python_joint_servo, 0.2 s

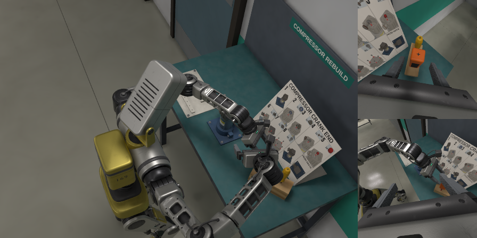R joints 0 120 20 104 -14 64 -54, 393 -228 1253, 28 76 -59, 94 -34 0, 110. L joints 87 2 -79 74 -109 56 18, 539 -171 1047, 39 -59 -71, -83 -55 0, 66. Torso joints 406. Base. Camera -154 -715 2343, 26 52 -81, 91 -41 3
right.servo_j([0.003, 2.093, 0.350, 1.807, -0.244, 1.123, -0.945])
right.gripper.move(0.110)
left.servo_j([1.520, 0.041, -1.382, 1.300, -1.895, 0.978, 0.309])
left.gripper.move(0.066)
torso.move(0.406)
base.move(0.000, 0.000, 0.000)

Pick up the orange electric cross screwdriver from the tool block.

left.servo_j([1.485, -0.006, -1.403, 1.223, -1.912, 0.934, 0.281])
